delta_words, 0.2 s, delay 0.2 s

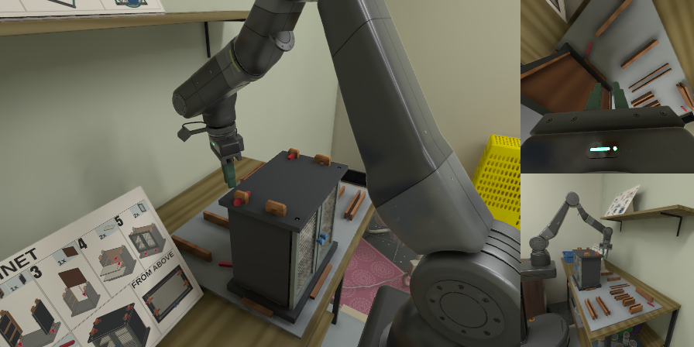R -83 389 683, 8 100 -1, -39 4 92, 20. Base. Camera 614, -1 48 88, 100 2 0

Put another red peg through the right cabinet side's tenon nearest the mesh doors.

R left 32 down 86 near 40 tipaway 1 cw 17 tipright 1 B500500500
